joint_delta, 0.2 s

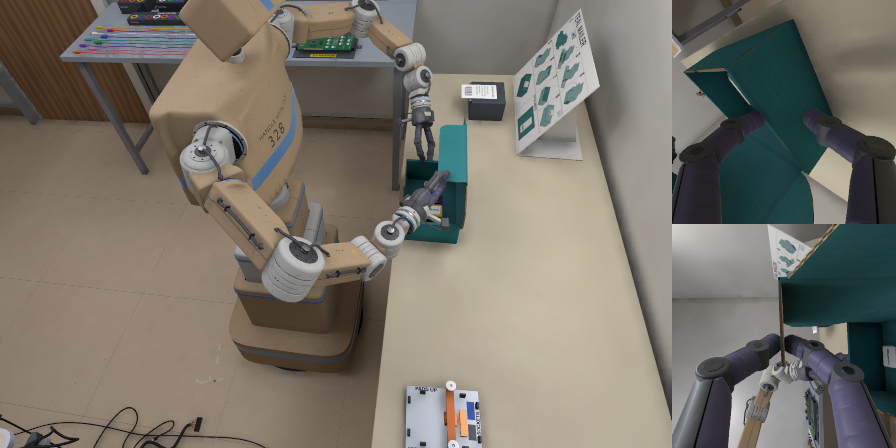R joints 84 45 -122 97 34 9 -97, 517 -92 1023, 50 87 -2, -5 1 -100, 0, tips 0 -9 146, 0 6 146. L joints 76 45 -96 87 -29 20 25, 471 140 872, 18 -76 -62, 42 63 -65, 33, tips 0 25 146, 0 -25 146. Torso joints 485. Base. Camera 457 -879 1822, -17 60 -78, 98 17 -9

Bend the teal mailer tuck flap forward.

R500499500498499503502504t500496500i500504500 L500499498500498497499485i500506499 B500500500
